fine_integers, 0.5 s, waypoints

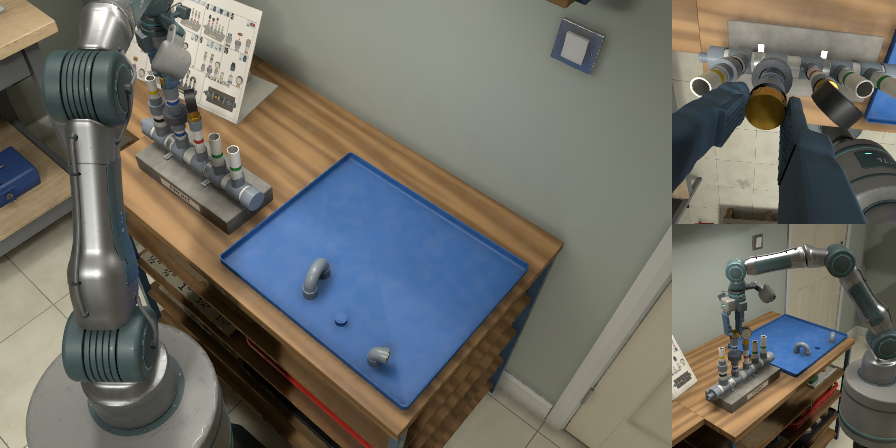R 497 388 302, 0 0 -100, -20 -98 0, 31. Base. Camera -138 -607 1209, 48 40 -78, 65 -76 1
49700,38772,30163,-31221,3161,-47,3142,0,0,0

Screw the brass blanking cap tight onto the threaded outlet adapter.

48561,39843,29490,-26023,17644,53,2210,3,2,2
